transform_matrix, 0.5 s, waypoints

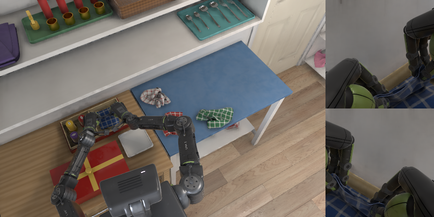R 709 -85 872, 50 25 -83, 85 7 53, 0, tips 16 37 125, 22 50 126, 4 49 126, -12 47 121, -28 90 109. L 714 1 870, 46 -32 -83, -82 19 -53, 0, tips 15 -36 125, 22 -49 125, 4 -47 125, -13 -47 122, -27 -49 110. Base. Camera -196 -9 2206, 49 -22 -84, -46 -89 -4
right matrix: -0.192 0.847 0.495 0.709 0.966 0.073 0.250 -0.085 0.175 0.526 -0.832 0.872; gripper: 0.000; thumb: 0.016 0.037 0.125; index: 0.022 0.050 0.126; middle: 0.004 0.049 0.126; ring: -0.012 0.047 0.121; little: -0.028 0.090 0.109
left matrix: -0.331 -0.824 0.460 0.714 -0.927 0.192 -0.323 0.001 0.177 -0.533 -0.827 0.870; gripper: 0.000; thumb: 0.015 -0.036 0.125; index: 0.022 -0.049 0.125; middle: 0.004 -0.047 0.125; ring: -0.013 -0.047 0.122; little: -0.027 -0.049 0.110
base: 0.000 0.000 0.000

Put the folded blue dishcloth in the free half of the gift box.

right matrix: -0.198 0.850 0.488 0.706 0.964 0.078 0.255 -0.086 0.179 0.521 -0.835 0.871; thumb: 0.015 0.033 0.124; index: 0.021 0.061 0.127; middle: 0.003 0.060 0.125; ring: -0.013 0.059 0.122; little: -0.027 0.078 0.110
left matrix: -0.331 -0.824 0.460 0.711 -0.927 0.193 -0.322 0.001 0.177 -0.533 -0.827 0.870; gripper: 0.001; thumb: 0.015 -0.033 0.123; index: 0.021 -0.061 0.126; middle: 0.004 -0.062 0.126; ring: -0.014 -0.065 0.124; little: -0.029 -0.066 0.111
